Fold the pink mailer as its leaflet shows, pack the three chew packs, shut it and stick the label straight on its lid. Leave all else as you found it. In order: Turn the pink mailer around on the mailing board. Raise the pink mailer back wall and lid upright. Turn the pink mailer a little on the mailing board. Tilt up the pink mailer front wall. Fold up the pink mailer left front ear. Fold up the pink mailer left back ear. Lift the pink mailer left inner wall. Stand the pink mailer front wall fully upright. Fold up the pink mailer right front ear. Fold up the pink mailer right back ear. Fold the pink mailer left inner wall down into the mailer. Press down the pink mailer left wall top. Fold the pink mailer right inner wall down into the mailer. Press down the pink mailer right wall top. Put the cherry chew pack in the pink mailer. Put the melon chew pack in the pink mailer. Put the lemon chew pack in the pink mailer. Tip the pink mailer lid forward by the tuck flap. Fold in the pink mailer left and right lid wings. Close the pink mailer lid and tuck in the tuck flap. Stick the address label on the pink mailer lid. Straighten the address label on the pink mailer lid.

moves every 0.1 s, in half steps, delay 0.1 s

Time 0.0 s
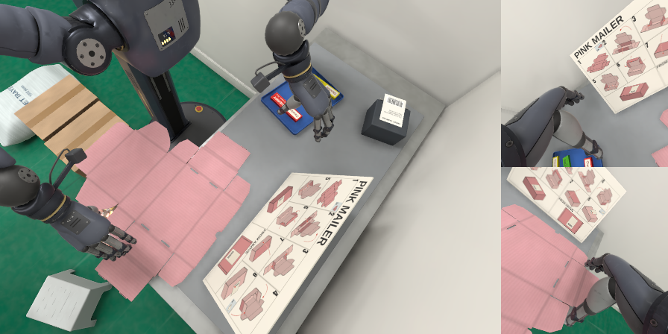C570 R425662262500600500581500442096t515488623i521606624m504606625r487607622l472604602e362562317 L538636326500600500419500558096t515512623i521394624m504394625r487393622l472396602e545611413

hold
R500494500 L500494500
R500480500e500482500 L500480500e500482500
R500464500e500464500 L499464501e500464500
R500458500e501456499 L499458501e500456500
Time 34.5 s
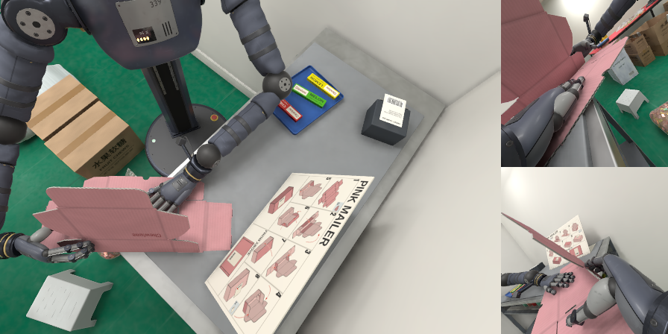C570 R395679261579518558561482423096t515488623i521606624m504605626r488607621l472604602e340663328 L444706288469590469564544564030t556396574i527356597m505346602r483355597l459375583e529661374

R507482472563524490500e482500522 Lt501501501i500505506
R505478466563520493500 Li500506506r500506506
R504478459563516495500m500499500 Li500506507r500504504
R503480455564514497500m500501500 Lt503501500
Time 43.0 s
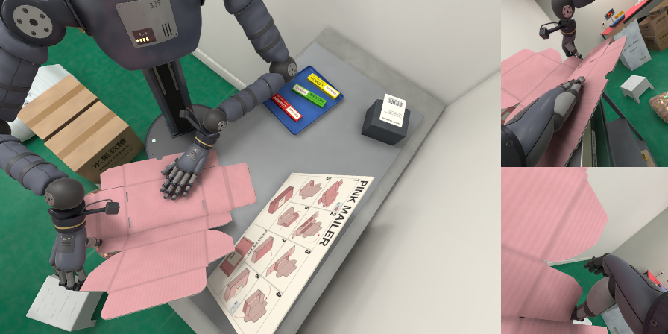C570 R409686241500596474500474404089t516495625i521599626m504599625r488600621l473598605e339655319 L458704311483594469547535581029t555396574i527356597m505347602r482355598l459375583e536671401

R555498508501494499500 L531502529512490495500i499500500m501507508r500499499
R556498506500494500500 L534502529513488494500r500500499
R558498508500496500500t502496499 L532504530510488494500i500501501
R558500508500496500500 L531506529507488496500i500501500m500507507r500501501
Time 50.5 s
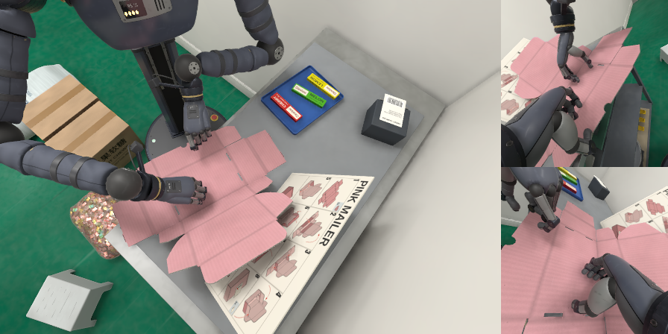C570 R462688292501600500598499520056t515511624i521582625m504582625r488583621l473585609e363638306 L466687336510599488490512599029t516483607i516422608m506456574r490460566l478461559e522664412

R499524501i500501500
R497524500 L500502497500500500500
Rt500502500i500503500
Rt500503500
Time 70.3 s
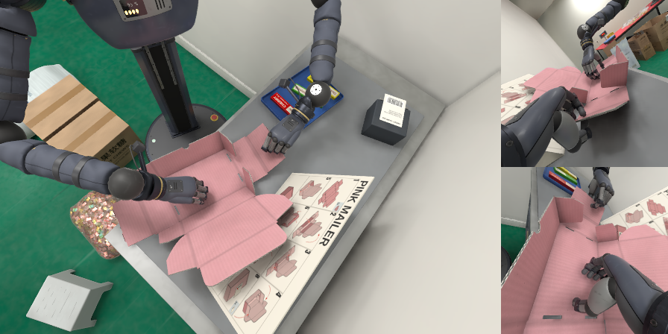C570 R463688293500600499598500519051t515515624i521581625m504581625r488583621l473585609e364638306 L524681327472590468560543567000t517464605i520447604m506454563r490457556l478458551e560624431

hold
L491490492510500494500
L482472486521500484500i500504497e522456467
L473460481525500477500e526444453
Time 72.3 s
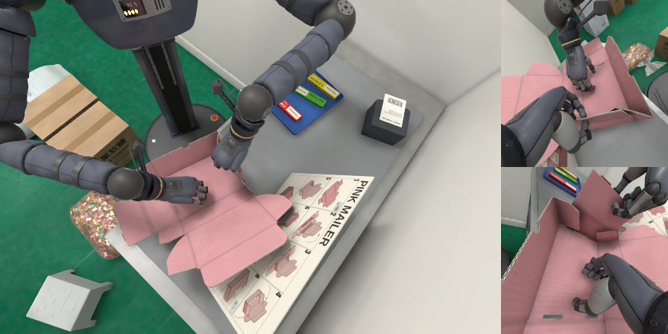C570 R463688293500600499598500519051t515515624i521581625m504581625r488583621l473585609e364638306 L495662311515598514566479573000t516466608i520451603m506455563r490456555l478458551e556609381

L496502493
R499502496500500500500 L499502496500500500500
hold
hold
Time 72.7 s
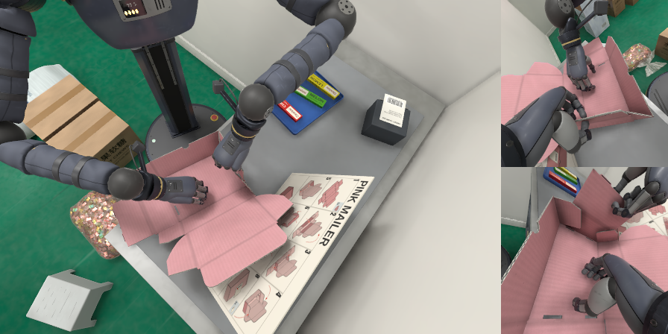C570 R463688292500600499598500520053t515514624i521581625m504582625r488583621l473585609e364638306 L495662311516598514566479572000t516465608i520450603m506455562r490457555l478458551e556609381

Lt502485492i500504499
hold
R499506499t501498500i500501500m500501500 Li501504499
R496516498 L504502499501496504500
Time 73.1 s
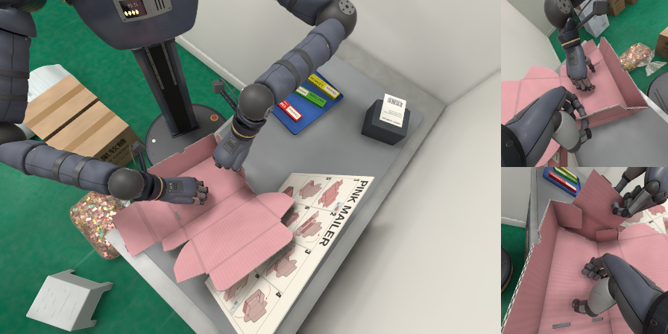C570 R463688292500600499598500520054t514513624i521581625m504582625r488583621l473585609e364638306 L495662311516598514566479573000t516465608i520450604m506455562r490457555l478458551e556609381

R492526499503500500500 L510502502501496507500
R490530501t501498500 L528502513498496510500i500504498
Rt501497501 L544504523492498512500
Ri500500501 L554508527488498513500
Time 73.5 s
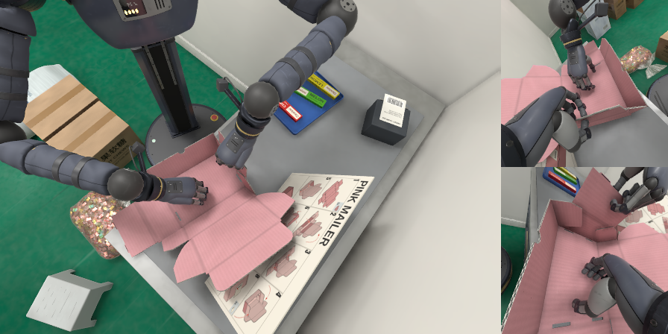C570 R463688292501600499598499519055t515513624i521583625m504583625r488583621l473585609e364638306 L499662314511599513565483574000t516465608i520450604m506455562r490457555l478458551e559610389

Rt501496501m500499501 L558510526488498513500
L557516525487498512500
Rt501495501 L553518520488500511500t503488493i501505498
L538512512493500507500t501496498i500502500
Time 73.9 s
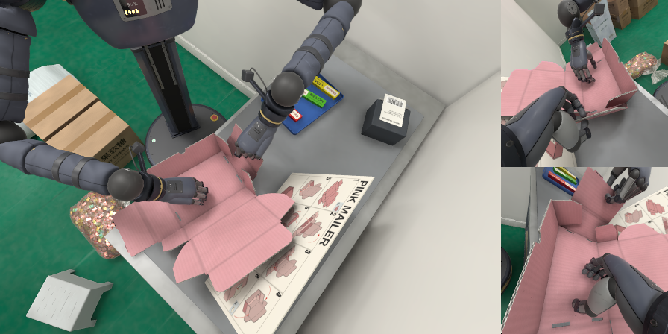C570 R463688292501600500598499519054t515513624i521582626m504582625r488583621l473585609e364638306 L509665320502600503566497575000t516464608i520449604m506455563r490457556l478458551e564611406

Rt501494501 Lt500501500i500500501
Lt500502499i500498500
L502496493500500500500t500503499i500497500
Rt501493500 Lt500504499i499496499
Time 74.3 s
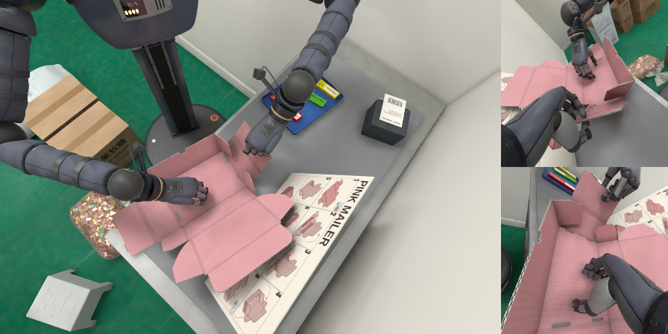C570 R463688292501600499598499519054t515513625i521582626m504582625r488583621l473585609e364638306 L513665321500600500566500576000t516466609i520448605m506455563r490457556l478458551e564611409

Lt501509500i498488502m500501504r500501502l500501501
Rt501492500 Lt500514499i497480502m500501506r500502506l501502505
Ri500501500 Lt498513499i497480502m500500506r500501505l500502504
Rm500501500 Lt499509499m500500506r500501503l501501506
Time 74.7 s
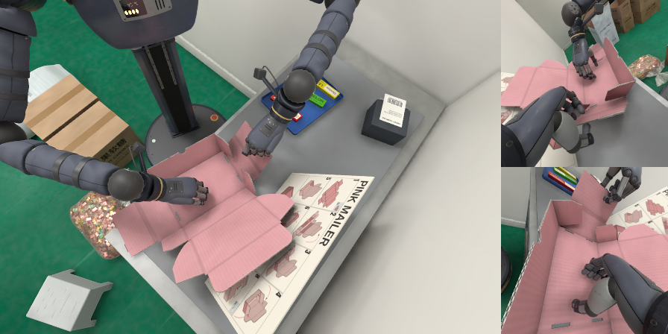C570 R463688292501600500598499519054t515513624i521582626m504582625r488583621l473585609e364638306 L513665321499600500566500575019t516478608i517432607m506456567r490459559l478460554e565611409

Lm500500505r500502504l501501504
Lm500501504l501501504
Rt501492500i501501499 Lt501500499r500501503l500500502
Rt501491500 Lm500500501r500500502l500500501
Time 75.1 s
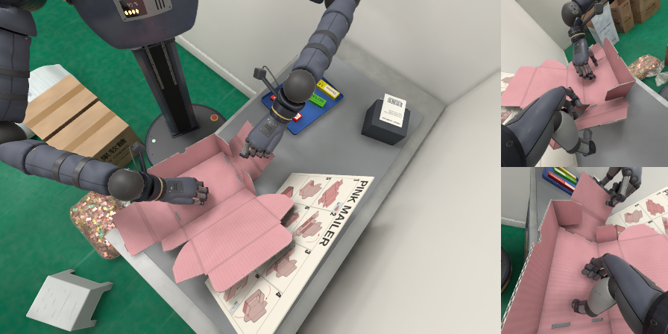C570 R463688292501600499598499519054t515513624i521582626m504582625r488583621l473585609e364638306 L513665321499600500566500575029t515484607i516423607m506457573r490461564l479461559e564611409

Ri501501500 L502498496m500500501
L518480503494506505500r500499501
Ri500500501 L535454506488510513500r500499501
Rt501491501m500502501 L529434506483512517500
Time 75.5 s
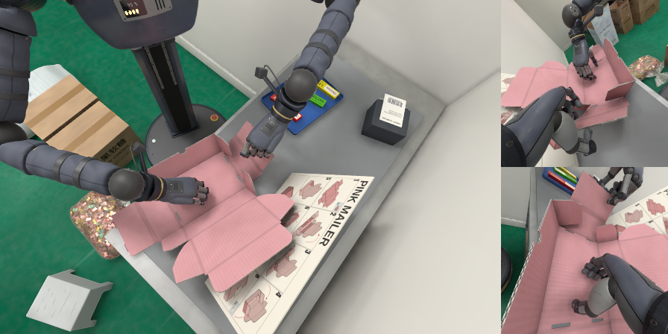C570 R463688292501600500598499520055t515512624i522582625m504582625r488583621l473585609e364638306 L515662322497600497568504573028t516483607i516423607m506457574r490460565l479461560e566610413

Ri499500500 L508426501485514516500
Rt502491501 L497448497491510511500
L498480494
Rt502490500m501501500
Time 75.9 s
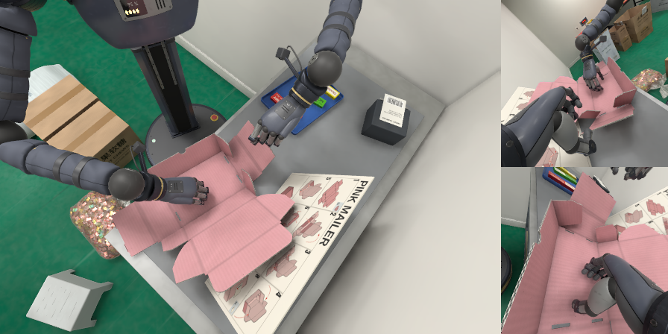C570 R463688292500600499598500520055t515512625i521582625m504582625r488583621l473585609e364638306 L517649323487598489572518567028t516483607i516423607m506457574r490460566l479461560e566608417

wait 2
Rt502489500
Lt500500501i500499502
Ri501501500 Lt501504507i500494510m500499510r500500503l500500501
Rm500501501 Lt503512514i501483516m499492529r499501521l501503511
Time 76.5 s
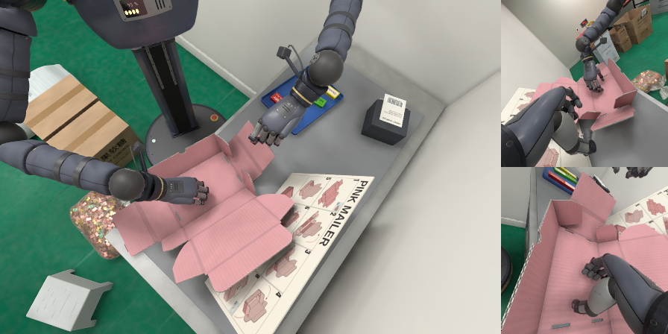C570 R463688292500600499598500520055t515512624i521582625m505582625r488583621l473585609e364638306 L517650323486598489572518567030t516484609i516421611m506457576r490460567l478461560e566608417

Ri501501501 Lt499522515i502476514m498465546r497479548l500493536
Rm499501501 Lt496523509i504480506m498446539r497442551l496462547
Rt502489500 Lt498517503i502492502m499451521r498440533l492434530
Ri500501500 Lt500507500i503497500m499471504r500459508l493448510
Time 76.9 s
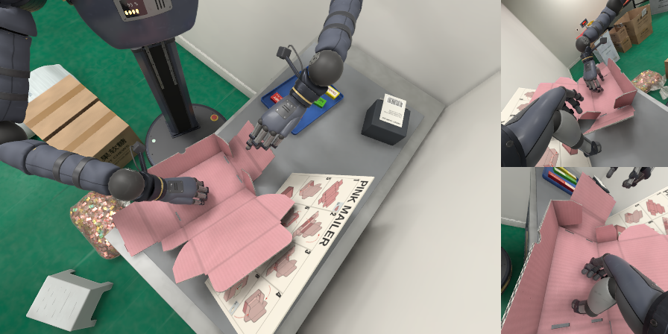C570 R463688292501600499598499520055t515512624i521582626m504582625r488583621l473585609e364638306 L517650323486598489572517567092t515509623i519396624m504409625r487413623l475428610e566608417

Lt500503500m500485500r501484498l498473495
Lr500490499l500489495
Lr500493499
Rt503488500 L486502499504490499500t500492501i500511501m500510500r500508500l500505502e503488500
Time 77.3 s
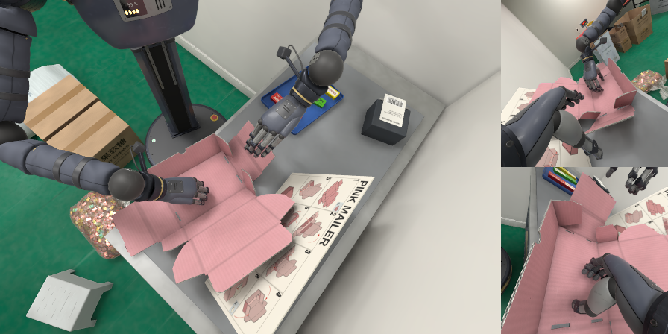C570 R463688292501600499598499520055t515512624i521582626m504582625r488583621l473585609e364638306 L517650323486598489572518567096t515512623i521395624m504394625r488394622l473399604e566608417

L457502506514470495500t500489501i500515501m500512500l500509504
L434502513522456491500t500485501i500513500m500511500r500511500l500506503
Rm500502500 L423500515523450493500t500497501i500499500m500499500r500505500l499500500
Ri500502500 L423500512523448493500t500490501i500503501m500503500r500505500l499500500
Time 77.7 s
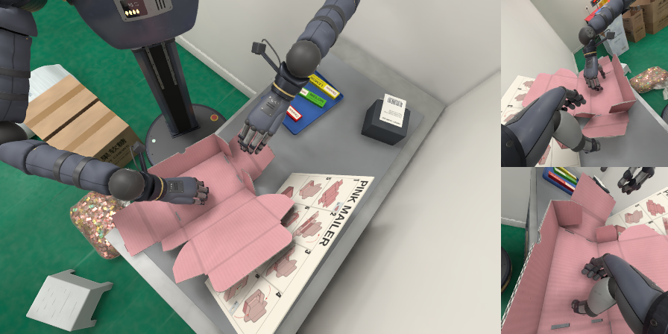C570 R464688292501600499598499520055t515512624i521582626m504582625r488583621l473585609e364638306 L505650326493600499551504586077t515499625i521409625m504405625r488407622l473407608e567605412

L423502507523448493500t500499500i500501500m500501500
L426506504523448493500t500492500i500507500m500503500
L426510501523448493500t501487500i500508500m500503500
L428516497523448493500t501481499i500510500m500505500
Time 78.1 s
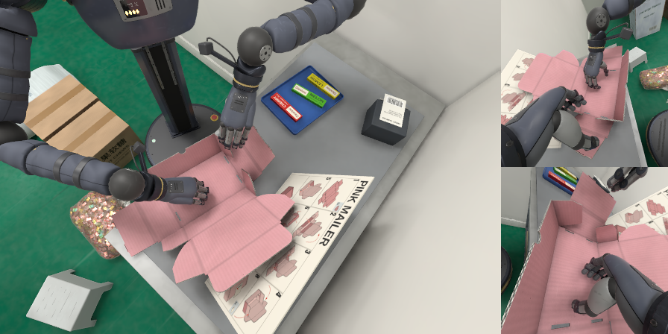C570 R464688292501600499598500520056t515512624i521582625m504583625r488583621l473585609e364638306 L490651329496599514516487598066t515491625i521413626m504407625r488410622l472409608e561607393

L431524494525448492500t500503500i500498500m500501500
L437532492525448492500t499511499i500494499m500502500
Ri500502500 L441536488525448492500
L448550487520456493500m500501500
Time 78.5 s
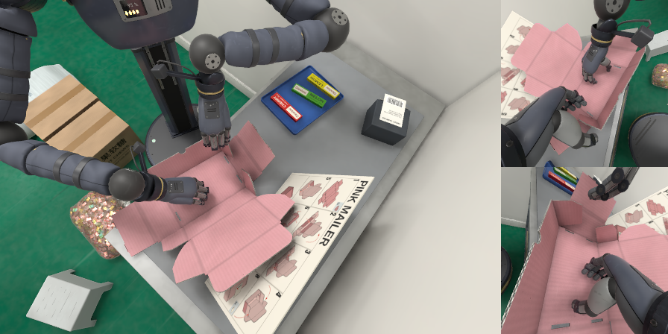C570 R463688292500600499598500520056t515512624i521582625m504583625r488583621l473585609e364638306 L476657329493596529477471593068t515494625i521412625m504410625r488410622l472409608e547612371

L459574490514470495500i500499500e450536462
L476594494509484498500e469542490
L489606496e484548509
Rt503488499m500500501 L498592494
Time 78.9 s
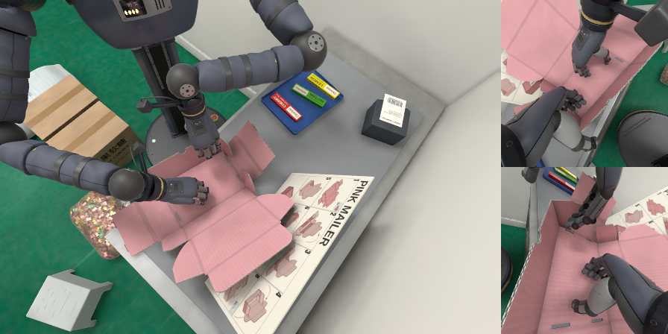C570 R463688292500600499598500520056t515512624i521582625m504583625r488583621l473585609e364638306 L470675328491593535463465586070t515495624i521411625m504411625r488410622l472409608e539621366

L507554486
L511520479
L514500477
Rt502495500 L516492475
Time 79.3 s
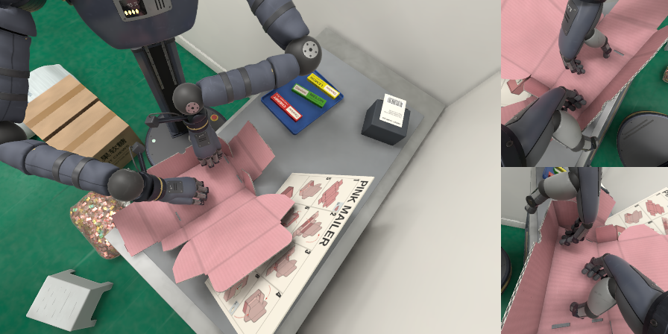C570 R463688292502600500598499520063t516505623i521583625m504583625r488583621l473585609e364638307 L472682325491593534463465586070t515495624i521411625m504411625r488410622l472409608e539624368

Rt501498500 L517490474
Rt501501501m500499501 L517494474
Rt500504501 L517496474
Rt500506501m500498501 L514502477
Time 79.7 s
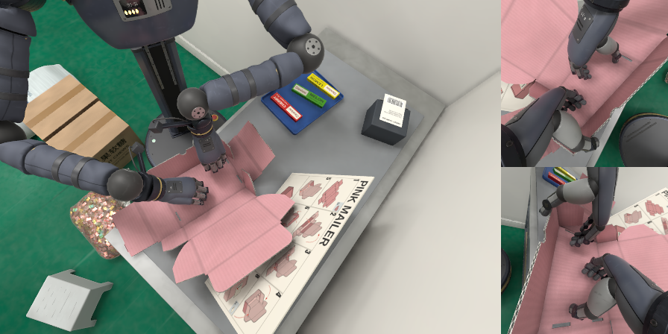C570 R463688292502600500598498519065t517504624i521583625m504584625r488583621l473585609e363638307 L475680320491593534463465586071t515497624i521411625m504411625r488410622l472409608e540622368

Rt500507500 L510512484504500502500
Rt499508500m500497501 L503520492505500503500
Rt499509500i500499500 L502522493505500503500t500497501
Rt499510500m500496501 L500522494507500502500
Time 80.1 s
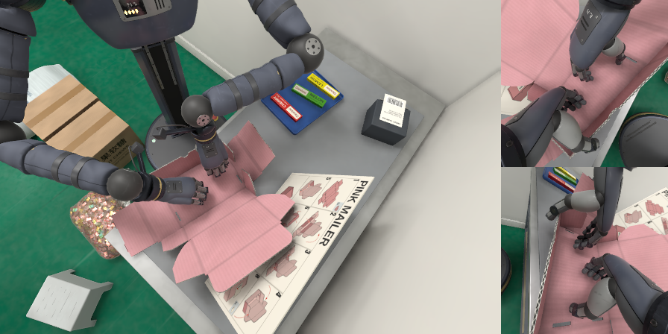C570 R463688292502600499598498519064t517505624i521584625m504585625r488583621l473585609e363638307 L476682319489592537464462585074t515500624i521411625m504411625r488410622l472409608e540623368

Rt499511501m500495501 L503526495507500502500t500494501
Rt499512501 L503528495508500503500t501492501
Rt499513500i500499500m501494500 L505528493t501491501
R493512498t499514500m501493500 L503530497507500502500t501493501i500502500m500501500r500506500l500505501e497506500
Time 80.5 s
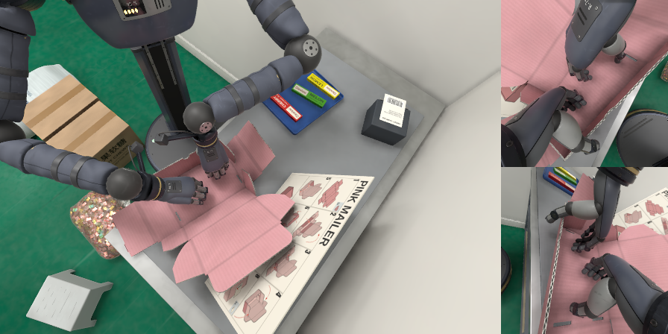C570 R463688292501600499598499519063t516506624i521583625m503586626r488583621l473585609e363638307 L476684318488591540465458584071t514499624i520414625m504412625r488410622l472409608e539624367

R493474495t498515500m501492500 L503530500507500502500t501491501i501502501m500501500r500507500l500506501e497504500
R494434487
R494406481t500498500m500501500 Lt501495501i501497501
R483408481503506500500t501492500m500504500 Lt501499501i501494501m500495501
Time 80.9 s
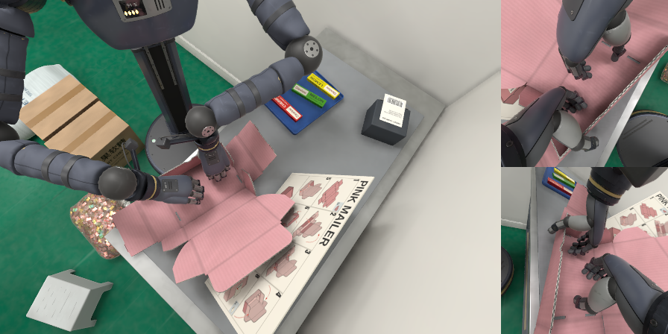C570 R461677290500600500598500519046t514520624i521583625m504578626r488583621l473585609e362634304 L477685316487591540465458584062t515495625i520420625m504417625r488417622l472415609e539623367

R466420474504516499500 Lt501500500
R447444464506522500500t500495500 Li501494501
R427476460507524502500 Lt500500499
R415498458507526502500 Li501493501m500495501
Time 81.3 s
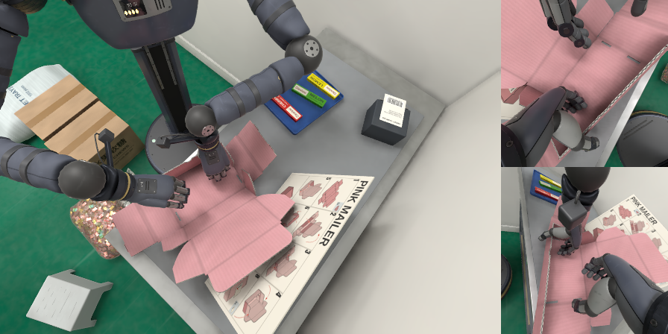C570 R450664284500600503600499505055t515512624i521583625m504582626r488583621l473585609e352627304 L477685316487591540465458584063t515497624i520420625m504417625r488417622l472415609e539623367

R412506458508526501500t500499500
R430506466506520500500 Lt500500501
R464504481503510500500
hold
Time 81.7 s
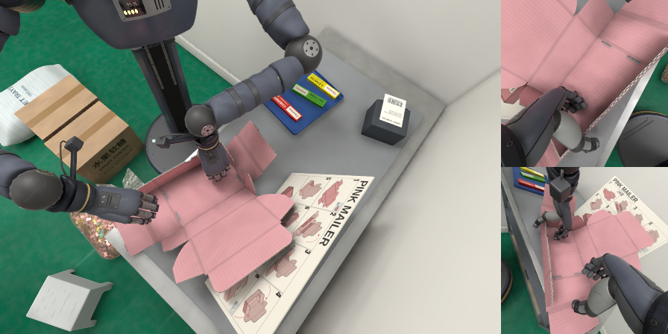C570 R436665278501600507600499491056t515511624i521582625m504582626r488583621l473585609e340623309 L477685316487591540464459584065t515498624i520420625m504416625r488417622l472415609e539623367

Lt500499500
hold
hold
hold
R503504495
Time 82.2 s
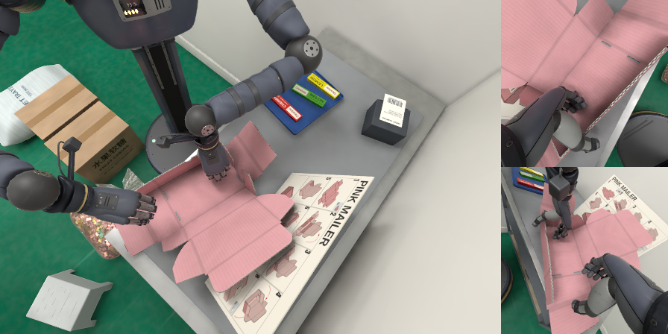C570 R436665278501600507600499491056t515511624i521582625m504582626r488583621l473585609e340623309 L477685316487591539464459584065t515498624i520420625m504416625r488417622l472415609e539623367

hold
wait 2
Ri500501500
Rt500495501i499506501m500492497r500495499l500499500
Rt500487501i497514501m501474482r500478491l502484500
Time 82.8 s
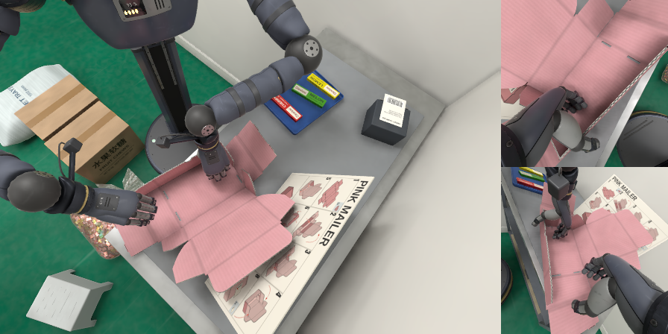C570 R436665278501600507600500491057t515510625i521584626m504580625r488582621l473585609e341623309 L477685316487591539464459584065t515498624i520420625m504416625r488417622l472415609e539623367

Rt500480499i495518499m501465463r502459468l505462487
Rt500482498i495516498m502472458r502464452l506455463
Rm501487468r502481460l503472454
Rm501497485l501492465
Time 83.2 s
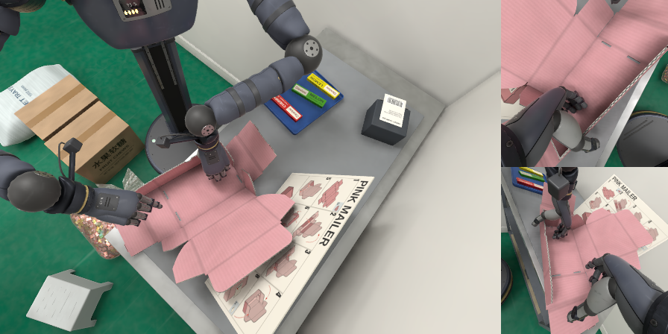C570 R436665278501600507600499491070t515489623i515605624m506544581r490540576l479537576e341623309 L477685316487591539464459584065t515498624i520420625m504416625r488417622l472415609e539623367

Rm500499494l500500487
Rm500500498r500500495l501501496
Rr500500498
Rr500500498e503510503
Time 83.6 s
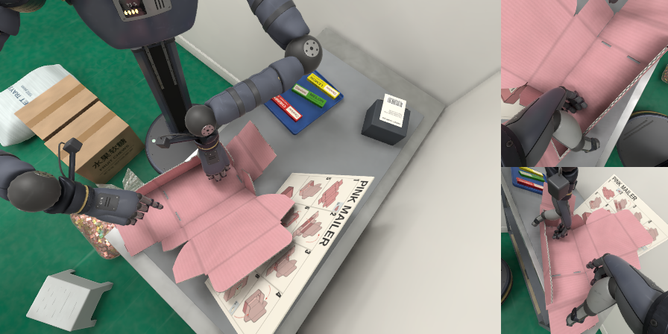C570 R436665278501600507600500491070t515488623i515604624m506543575r490540568l479539561e341623309 L477685316487591539464459584065t515498624i520420625m504416625r488417622l472415609e539623367

Rr500500498l500500499e508528509
Rl500500499e513540515
Re516542515
Re519544515
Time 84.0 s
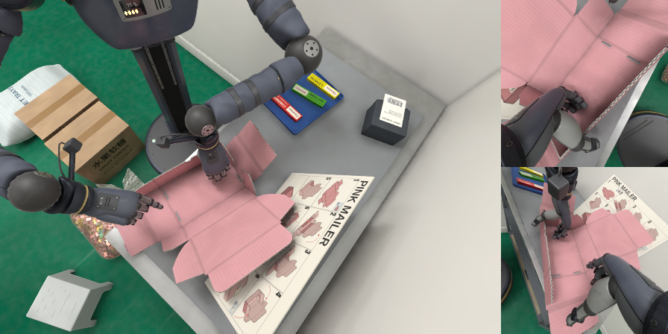C570 R436665278501600507600499491071t515488623i515604624m506543575r490540566l479539560e343630311 L477685316487591539464459584065t515498624i520420625m504417625r488417622l472415609e539623367

Re518536514
hold
hold
hold
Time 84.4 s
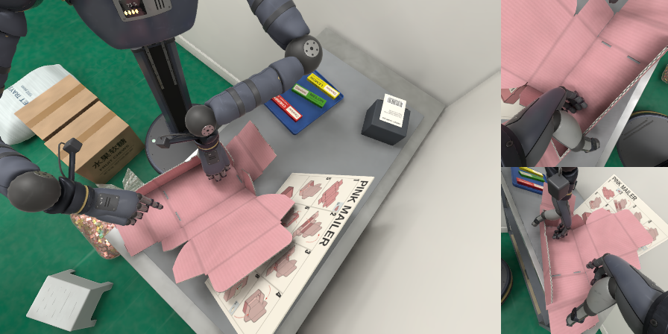C570 R436665278501600507600499491071t515488623i515604624m506543575r490540566l479539560e345634313 L477685316487591539465459584065t515498624i520420625m504417625r488417622l472415609e539623367

R498500507504508496500t500503501i500497501
R495498518509516492500t500511501i500488501
R491498524512520492500i500488501
R492498521512520492500t500512500i500490498
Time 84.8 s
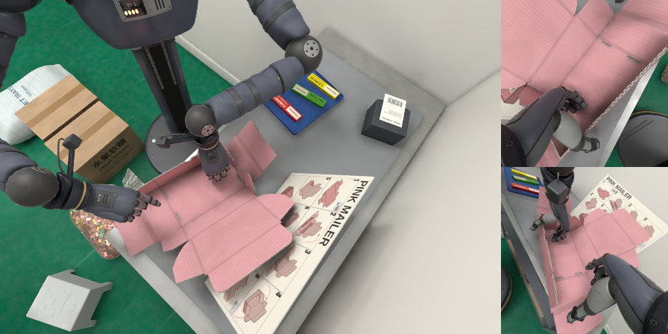C570 R435665281506599512598496482056t515497625i515593626m506543575r490540566l479539560e341634316 L477685316487591539464459584065t515499624i520420625m504417625r488417622l472415609e539623367

R492500521512520489500t500504500i500497500
R490502519512520489500t500504499i500499499
R493510517510518491500t498502499
R496518514510518491500t497502499i500499499
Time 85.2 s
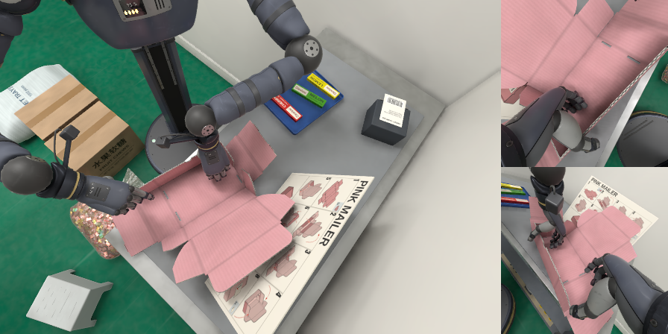C570 R433665286516597518594491467048t515503624i515589625m506543575r490540566l479539560e335634322 L477685316487591539464459584065t515499624i520420625m504416625r488417622l472415609e539623367

R498526507512520492500t498501500
R500530500512520492500
R500534494510518491500t501500500
R500536494510518491500
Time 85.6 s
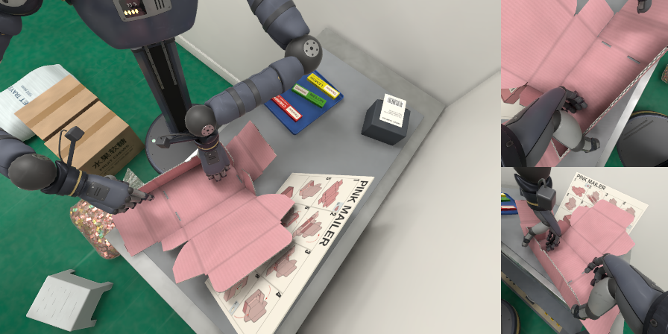C570 R433670287525594523588488453047t513504624i515589624m506543575r490540566l479539560e332636327 L477685316487591539464459584065t515499624i520420625m504417625r488417622l472415609e539623367

R504542499507512493500t501500500
R507542502t501500500
R507528502t501500500
R503512497
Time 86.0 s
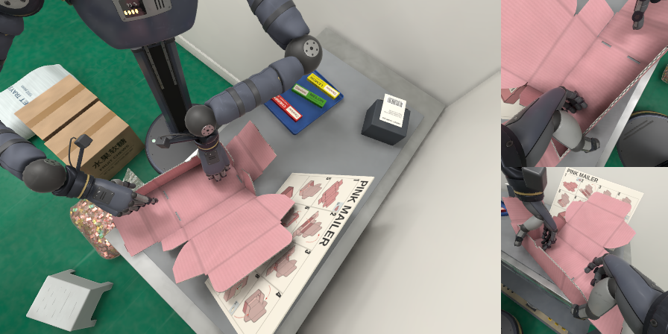C570 R434678288529592525585487448047t514504624i515589624m506543575r490540566l479539560e333639330 L477685316487591539464459584065t515499624i520420625m504417625r488417622l472415609e539623367

Rt501500500
hold
R501500499
hold
R512500489
R531498472
